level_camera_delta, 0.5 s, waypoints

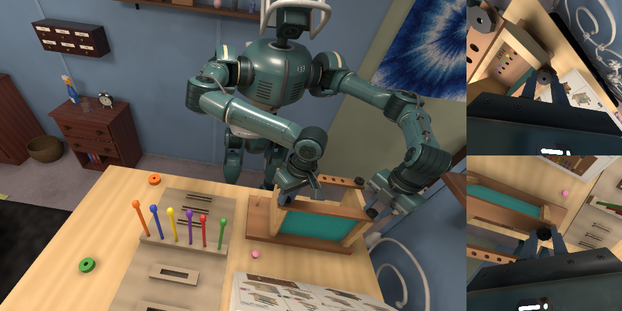R 199 497 357, 0 100 0, -89 0 -45, 27. L 447 497 328, -1 100 0, 43 0 -90, 27. Base. Camera 719, 6 69 72, 100 -9 0

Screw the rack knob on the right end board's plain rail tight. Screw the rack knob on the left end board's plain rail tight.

R500499500501628499474 L501499501498628499474 B500500500
